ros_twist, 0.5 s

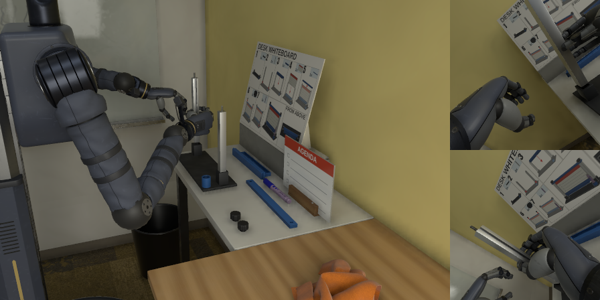R 488 152 171, 14 99 1, 99 -14 0, 15, tips 14 32 124, 22 61 125, 4 62 125, -13 62 121, -27 59 110. L 467 301 121, 45 -7 -89, -88 13 -45, 33, tips 15 -23 125, 21 -71 126, 4 -70 125, -13 -71 122, -27 -73 109. Camera 19 -1165 571, 37 85 -36, 92 -40 0

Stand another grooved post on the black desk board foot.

right_twist: {linear: {x: -0.001, y: 0.001, z: -0.020}, angular: {x: 0.00, y: 0.00, z: 0.00}}
right_gripper: {position: 0.001}
right_thumb: {thumb_x: 0.000, thumb_y: 0.000, thumb_z: 0.000}
right_index: {index_x: 0.000, index_y: 0.000, index_z: 0.000}
right_middle: {middle_x: 0.000, middle_y: 0.000, middle_z: 0.000}
right_ring: {ring_x: 0.000, ring_y: 0.000, ring_z: 0.000}
right_little: {little_x: 0.000, little_y: 0.000, little_z: 0.000}
left_twist: {linear: {x: 0.000, y: 0.000, z: 0.000}, angular: {x: 0.00, y: 0.00, z: 0.00}}
left_gripper: {position: 0.033}
left_thumb: {thumb_x: 0.000, thumb_y: 0.000, thumb_z: 0.000}
left_index: {index_x: 0.000, index_y: 0.000, index_z: 0.000}
left_middle: {middle_x: 0.000, middle_y: 0.000, middle_z: 0.000}
left_ring: {ring_x: 0.000, ring_y: 0.000, ring_z: 0.000}
left_little: {little_x: 0.000, little_y: 0.000, little_z: 0.000}
